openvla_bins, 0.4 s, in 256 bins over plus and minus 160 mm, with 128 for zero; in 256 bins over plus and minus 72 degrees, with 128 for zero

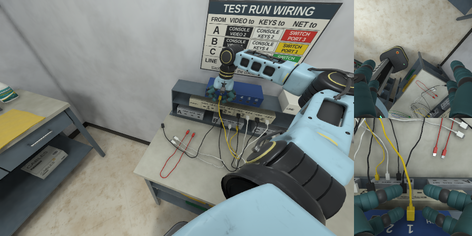R 209 -83 648, 0 71 70, -95 -22 23, 25, tips 19 -21 109, 19 21 109, -19 21 109, -19 -21 109. L -494 -19 121, 0 71 71, -22 -69 69, 112, tips 19 66 131, 19 -66 131, -19 -66 131, -19 66 131. Base. Head -38 45. Camera 646, 0 -71 -71

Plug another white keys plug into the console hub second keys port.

73 163 117 127 105 106 59 128 128 128 128 128 128 128 128 128 128 128 128 128 129 128 128 128 128 255 128 128 128 128 128 128 128 128 128 128 128 128 128 128 128 128 128
